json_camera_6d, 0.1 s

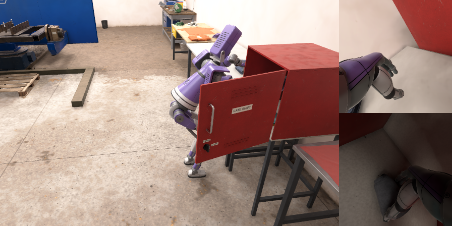R 958 -57 1961, -18 96 21, 96 13 24, 93, tips 15 -7 124, 21 101 125, 4 101 125, -13 101 122. L 748 -361 2274, 34 82 46, -94 30 17, 47, tips 15 -16 124, 21 -78 125, 4 -78 125, -12 -78 122. Base. Camera 1742, 0 -87 -50
{"right": {"position": [0.958, -0.057, 1.961], "rotation": [-0.201, -0.240, 0.950, 0.963, 0.126, 0.236], "gripper": 0.093, "thumb": [0.015, -0.007, 0.124], "index": [0.021, 0.101, 0.125], "middle": [0.004, 0.101, 0.125], "ring": [-0.013, 0.101, 0.122]}, "left": {"position": [0.748, -0.361, 2.274], "rotation": [-0.005, 0.491, -0.871, -0.939, 0.297, 0.173], "gripper": 0.047, "thumb": [0.015, -0.016, 0.124], "index": [0.021, -0.078, 0.125], "middle": [0.004, -0.078, 0.125], "ring": [-0.012, -0.078, 0.122]}, "base": [0.000, 0.000, 0.000]}

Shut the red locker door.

{"right": {"position": [0.959, -0.060, 1.960], "rotation": [-0.199, -0.239, 0.950, 0.965, 0.119, 0.232], "gripper": 0.096, "thumb": [0.015, -0.009, 0.124], "index": [0.021, 0.103, 0.125], "middle": [0.004, 0.103, 0.125], "ring": [-0.013, 0.103, 0.122]}, "left": {"position": [0.748, -0.361, 2.274], "rotation": [-0.005, 0.491, -0.871, -0.939, 0.297, 0.173], "gripper": 0.046, "thumb": [0.015, -0.016, 0.124], "index": [0.021, -0.077, 0.125], "middle": [0.004, -0.077, 0.125], "ring": [-0.012, -0.078, 0.122]}, "base": [0.000, 0.000, 0.000]}
